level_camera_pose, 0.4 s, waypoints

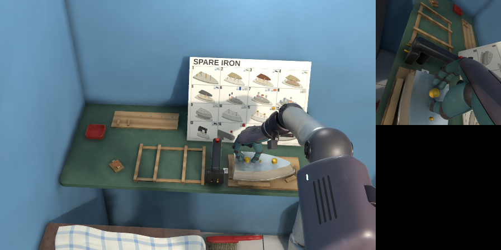R 196 1094 1040, 1 100 0, -93 1 37, 26, tips 15 26 124, 24 67 126, 6 67 125, -10 41 66, -21 39 60. Base. Camera 2014, 0 67 74, 100 0 0
R549774510501600500407501537026t500500500i500500500m500500500r500500500l500500500 B500500500

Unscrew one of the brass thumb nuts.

R549773510500600500458500591026i500501500r500500499
